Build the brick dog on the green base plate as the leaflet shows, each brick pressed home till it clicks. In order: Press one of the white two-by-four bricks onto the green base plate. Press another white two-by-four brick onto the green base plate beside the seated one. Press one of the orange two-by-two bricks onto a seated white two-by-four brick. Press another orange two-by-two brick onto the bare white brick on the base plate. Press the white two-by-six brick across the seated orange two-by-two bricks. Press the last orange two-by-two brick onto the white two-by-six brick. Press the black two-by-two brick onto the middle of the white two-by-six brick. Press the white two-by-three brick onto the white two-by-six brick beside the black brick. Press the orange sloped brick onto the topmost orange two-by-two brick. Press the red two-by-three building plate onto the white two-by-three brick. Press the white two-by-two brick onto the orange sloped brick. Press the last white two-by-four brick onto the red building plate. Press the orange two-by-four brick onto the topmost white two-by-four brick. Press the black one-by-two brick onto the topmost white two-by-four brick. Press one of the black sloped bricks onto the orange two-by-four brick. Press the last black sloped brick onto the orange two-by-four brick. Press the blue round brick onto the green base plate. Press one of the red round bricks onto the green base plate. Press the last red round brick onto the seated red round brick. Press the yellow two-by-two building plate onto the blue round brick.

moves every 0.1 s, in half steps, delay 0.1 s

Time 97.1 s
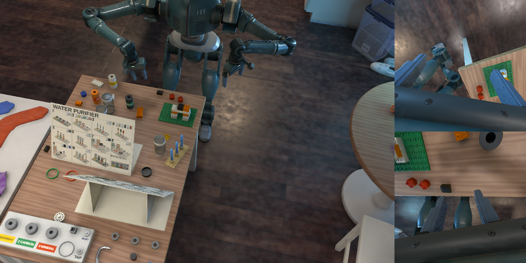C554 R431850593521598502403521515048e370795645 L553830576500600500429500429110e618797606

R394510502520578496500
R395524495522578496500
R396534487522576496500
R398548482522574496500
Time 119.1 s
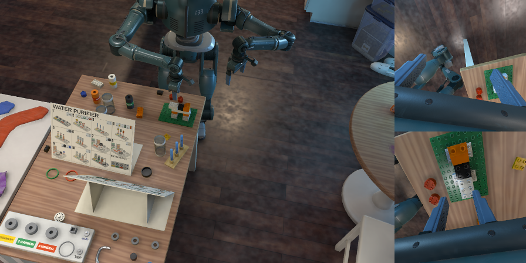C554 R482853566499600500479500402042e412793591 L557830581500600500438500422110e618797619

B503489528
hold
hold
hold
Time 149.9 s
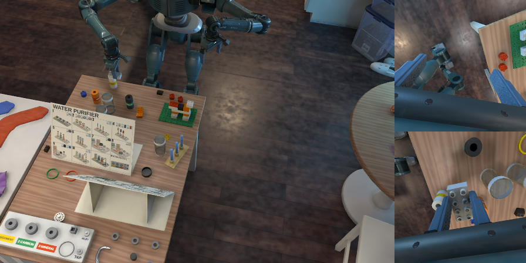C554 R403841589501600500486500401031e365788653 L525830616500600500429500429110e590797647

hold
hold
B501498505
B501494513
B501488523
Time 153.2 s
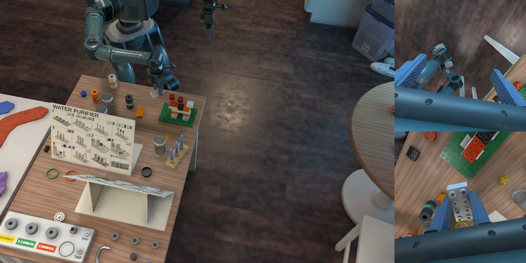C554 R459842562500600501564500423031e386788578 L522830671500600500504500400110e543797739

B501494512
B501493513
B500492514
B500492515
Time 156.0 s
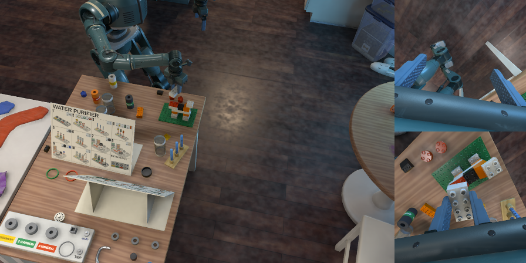C554 R481842565500600501583500444031e407788559 L511830687500600500532500405110e512797759

hold
hold
hold
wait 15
R499508499500516500500
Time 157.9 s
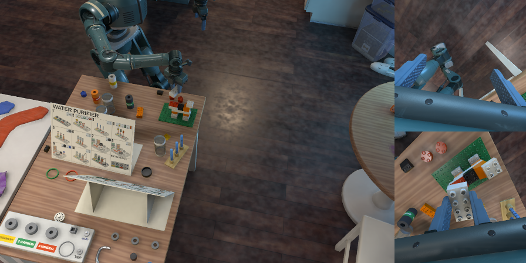C554 R481842565500600501583500444031e407788559 L511830687500600500532500405110e512797759

R497518497500534500500
R493530496500554500500
R491538495500570500500
R491544495500580500500
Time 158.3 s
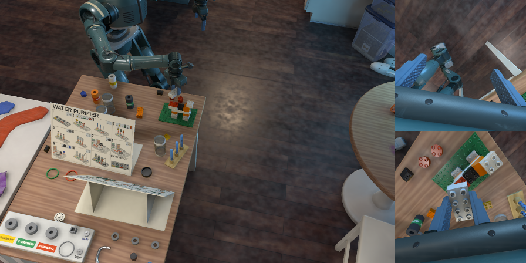C554 R481845565500600501569500427031e406790559 L511830687500600500532500405110e512797759

R493546493501584499500
R491546495500584500500
R491542495500580500500
R493534496500566500500
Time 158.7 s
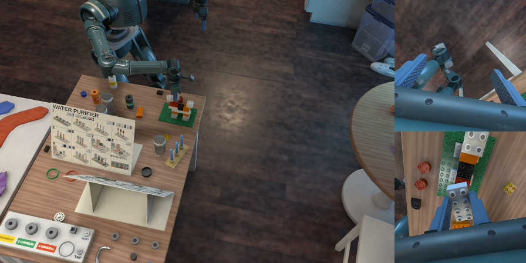C554 R479854563500600500516500401031e404794558 L511830687500600500532500405110e512797759

R496524496500548500500
R497512497500526500500
hold
hold
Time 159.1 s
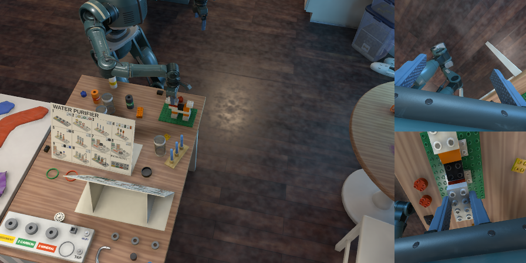C554 R478860563500600500481500402031e404797558 L511830687500600500532500405110e512797759

R500500500
hold
hold
hold
R499500501
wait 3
R501504501
R502508504499500501500
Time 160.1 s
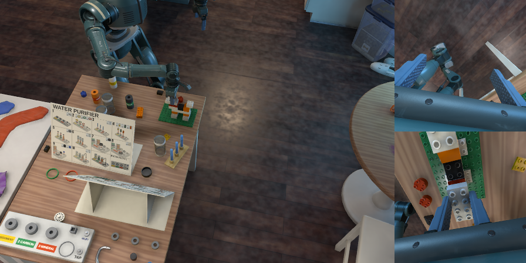C554 R478860563500600500480500402031e403797558 L511830687500600500532500405110e512797759

R502510504
R501508501
R500508500
R500510500
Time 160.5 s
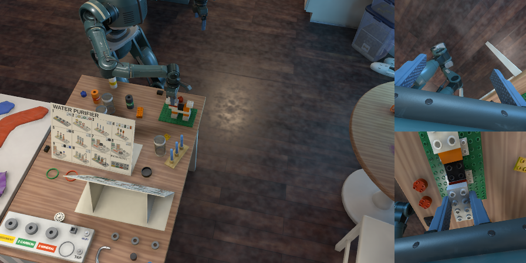C554 R478862563499600500480499402031e404798559 L511830687500600500532500405110e512797759

R500510500
R500516500
R500520500
R499524499
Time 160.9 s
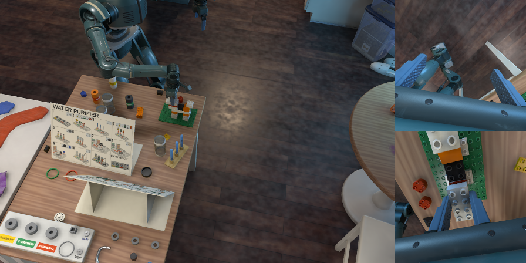C554 R478862563499600499480499402031e404798559 L510830687500600500532500405110e512797759

R497530500
R497534500
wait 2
R497516500
R497502500
R497498500
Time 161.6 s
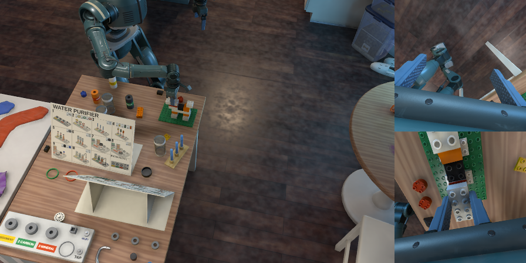C554 R478862563499600499479499402031e404798559 L510830687500600500532500405110e512797759

hold
R500498500
hold
hold
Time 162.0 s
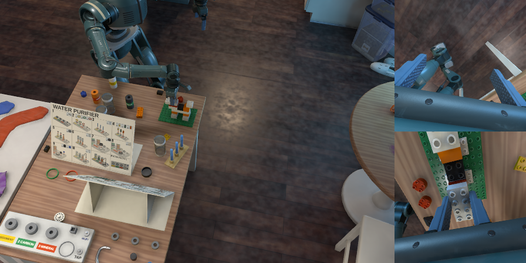C554 R478862563499600500480499402031e404798558 L511830687500600500532500405110e512797759

hold
R503498500
R503496500501502501500
R501498499
R501502499500500500500
R500506500
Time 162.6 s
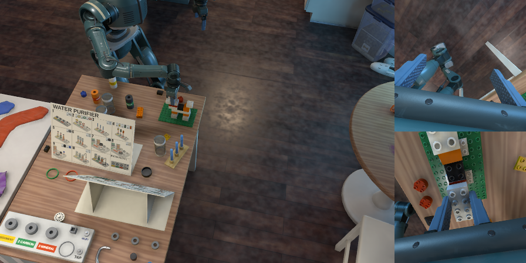C554 R478861563499600500479500402031e405798559 L511830687500600500532500405110e512797759

R500510500
R500512500
R500512500
R500518500
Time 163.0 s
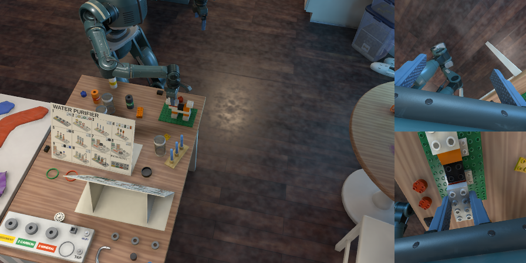C554 R478862563499600500479500402031e405798559 L510830687500600500532500405110e512797759

R499522501
R497526500
R497530500
hold
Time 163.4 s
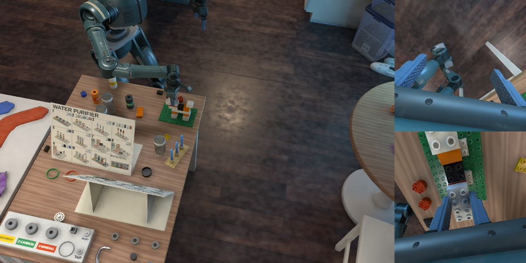C554 R478863563499600499479499402031e405798559 L510830687500600500532500405110e512797759

hold
R497516500501500501511
R497508500
R499504501
hold
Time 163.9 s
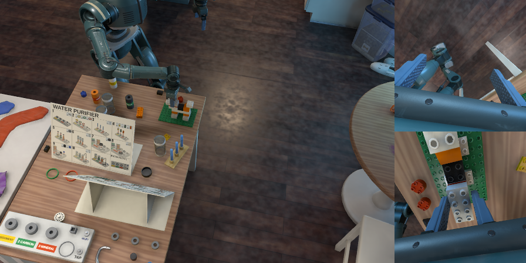C554 R478865563499600500479500402041e404799559 L511830687500600500532500405110e512797759

hold
R501500499
hold
hold
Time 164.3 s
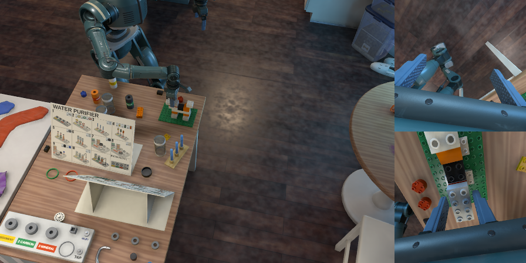C554 R478864563499600500479500402042e404799559 L511830687500600500532500405110e512797759

hold
R500476500500500500506
R497450500500504500500
R479428500500518500500
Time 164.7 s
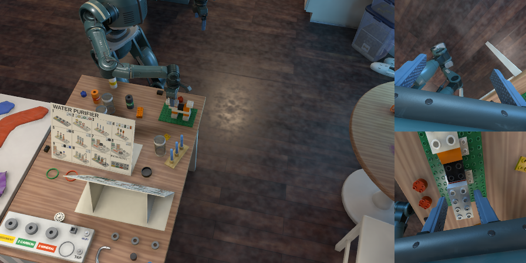C554 R478861563499600500479500402048e404798559 L511830687500600500532500405110e512797759

R456426501500536500500e455462481
R432460498500558500500e429476477
R413508498500572500500
R405540498500580500500
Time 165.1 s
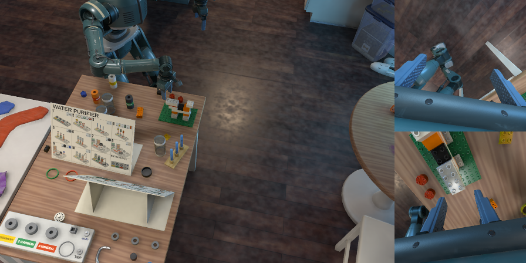C554 R467850563499600500450500413048e396792555 L510830687500600500532500405110e512797759

R405550498500580500500
R406556500503580500500
R408558498503578500500
R409560499500578500500
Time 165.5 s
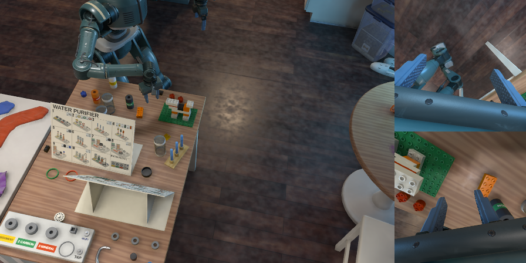C554 R447860563500600500411500455048e376796553 L511830687500600500532500405110e512797759

R416562500500572500500
R441560500501550501500
R466554499501528501500
R487534499500512500500
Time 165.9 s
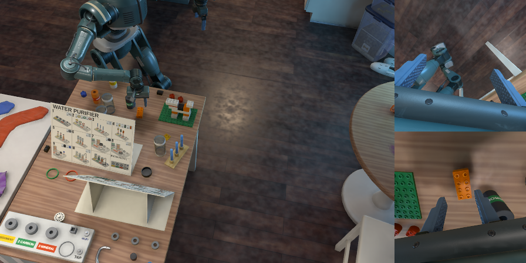C554 R433871563500600500400500495048e361799554 L510830687500600500532500405110e512797759

hold
hold
hold
hold
R503518497e507496498
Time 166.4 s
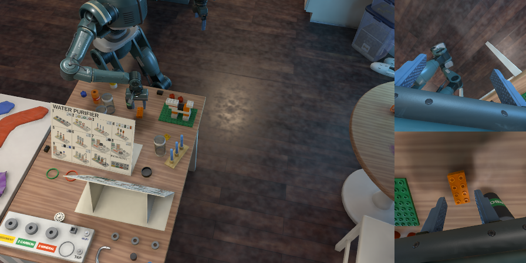C554 R431875563500600500400500500048e360800555 L511830687500600500532500405110e512797759

R501536496e511504499
R501546496
R499546499
R500528500
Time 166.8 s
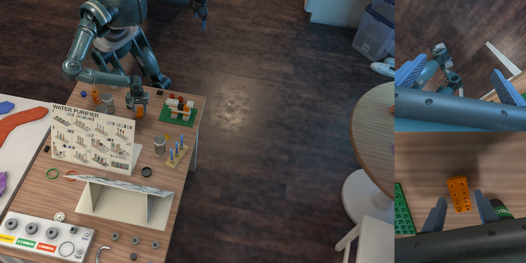C554 R432883562500600500400500500048e362801555 L511830687500600500532500405110e512796759

R500510500
hold
R500500500
R500500500501500499460
R500500500501500499460
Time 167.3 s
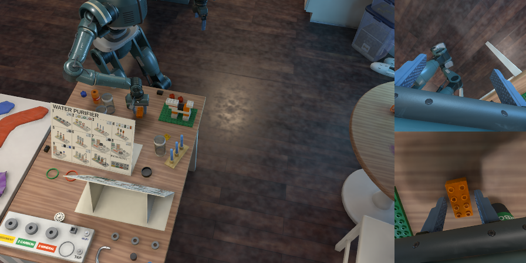C554 R432885562500600500400500500048e363802555 L511830687500600500532500405110e512796759

R500500500500500500460
R500500500499500501465
hold
hold
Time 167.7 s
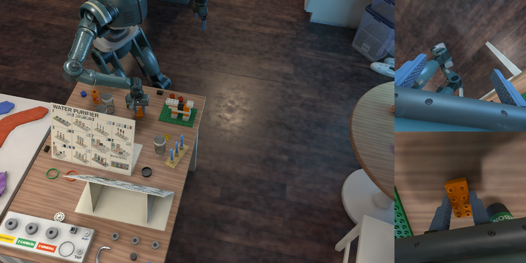C554 R432885562500600500400500500031e363802555 L511830687500600500532500405110e512796759

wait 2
R500478500
R500454500
R503420500
R508400500
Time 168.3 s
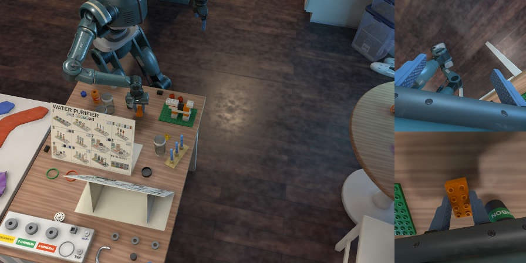C554 R432880562500600500400500500031e362801555 L511830687500600500532500405110e512796759

R533394500501504501500
R560402502501508501500
R589424502500510500500e580482488
R606446501500512500500e603484493
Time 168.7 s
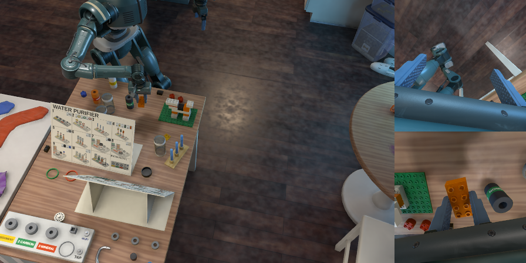C554 R438860562500600500400500503031e365796554 L510830687500600500532500405110e512796759

R618466501500516500500
R622480502499516499500
R619492502499514499500
R612500501499514499500
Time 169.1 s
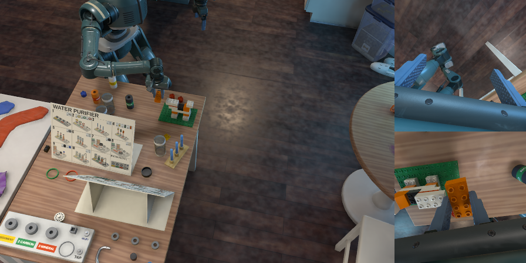C554 R462851562500600500401500513031e388794554 L511830687500600500532500405110e512797759

R581516500500510497500
R545530500500506497500
R515526498
hold
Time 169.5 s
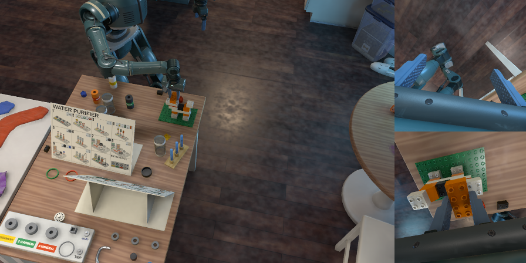C554 R479854563500600501402500520031e405795558 L511830687500600500532500405110e512797759

hold
hold
R501504499
R503508500500502503500
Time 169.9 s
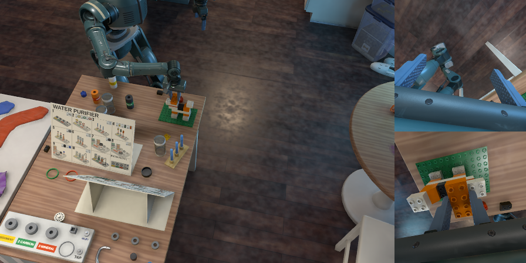C554 R480855562501600500402500521031e405796559 L511830687500600500532500405110e512797759

R503510500
R500510500
R499510499
R500510500
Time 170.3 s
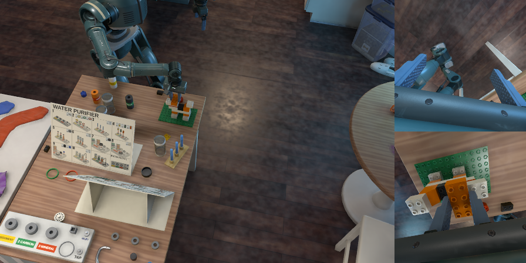C554 R480857562499600501402499522031e406797559 L511830687500600500532500405110e512797759

R500512500
R500518500
R499522501
R499528501
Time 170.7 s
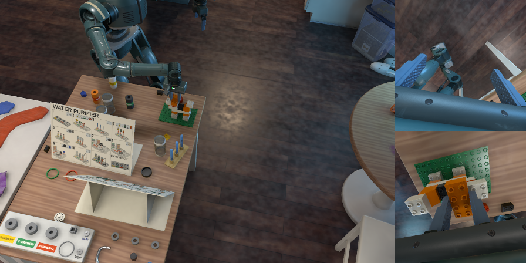C554 R480857562500600501402500522031e406797559 L510830687500600500532500405110e512797759

hold
hold
R499512501
R499500501
R499496501
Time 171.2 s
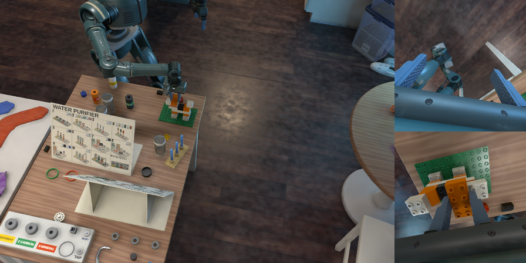C554 R480857562500600500402500522031e406797559 L510830687500600500532500405110e512797759

hold
hold
hold
R500498500
R499496501
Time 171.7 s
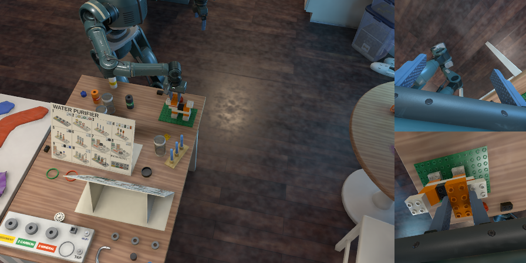C554 R480857563499600501402499522031e406797559 L511830687500600500532500405110e512797759

hold
R500502500
R501506499
R500510500
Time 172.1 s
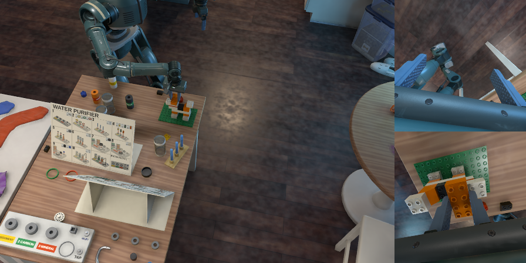C554 R480856563499600501402499522031e406797559 L511830687500600500532500405110e512797759

R500512500
R499512501
R499516501
R499522501
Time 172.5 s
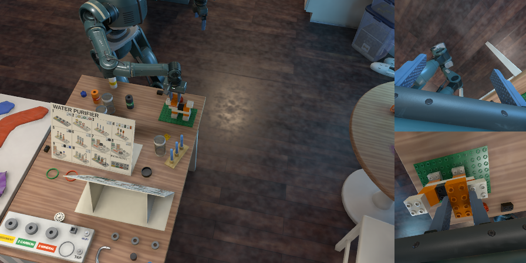C554 R480858563500600500402500522031e406797559 L510830687500600500532500405110e512797759

hold
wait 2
R499520501
R499524501
hold
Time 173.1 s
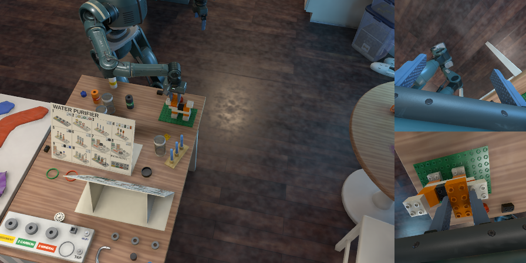C554 R480858563500600500402500522031e406798559 L510830687500600500532500405110e512797759

hold
R499514501502500504511
R499508501
R500502500
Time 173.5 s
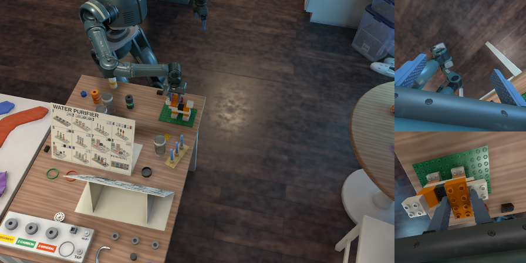C554 R480859563499600501402499522038e406798559 L510830687500600500532500405110e512797759

R497496500
hold
hold
hold
hold
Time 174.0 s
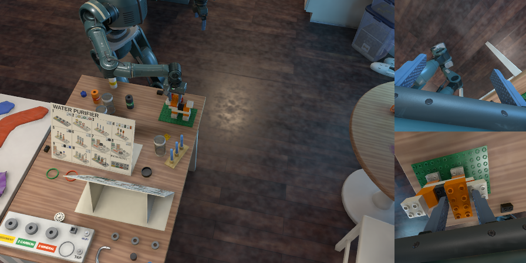C554 R480859563498600501402498522042e406798559 L511830687500600500532500405110e512797759

R499476499500498500506
R494450495500496500500
R472426475501488499500
R445420453501478499500
